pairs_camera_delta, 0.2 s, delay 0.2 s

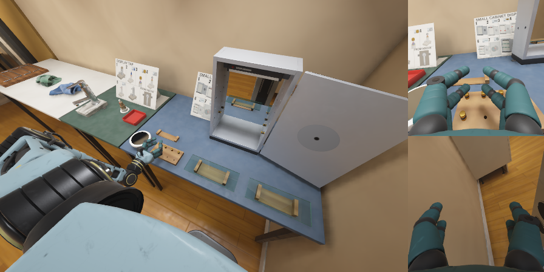R 144 796 454, -25 93 -27, -77 -3 63, 112, tips 19 -66 131, 19 66 131, -19 66 131, -19 -66 131. L -250 37 733, 39 -65 66, 91 38 -16, 22, tips 19 19 131, 19 -19 131, -19 -19 131, -19 18 131. Base. Camera 1479, 0 -65 -76

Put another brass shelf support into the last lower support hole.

R: position x=+0 y=+0 z=+0 rotation rx=+0.1 ry=+0.0 rz=+0.0 index index_x=+0 index_y=+0 index_z=+0 middle middle_x=+0 middle_y=+0 middle_z=+0 | L: position x=-39 y=+29 z=+28 rotation rx=-7.7 ry=+4.3 rz=-2.0 grip=+1 thumb thumb_x=+0 thumb_y=+0 thumb_z=+0 index index_x=+0 index_y=+1 index_z=+0 middle middle_x=+0 middle_y=+0 middle_z=+0 ring ring_x=+0 ring_y=+0 ring_z=+0 | base forward=+0 left=+0 turn_left=+0.0
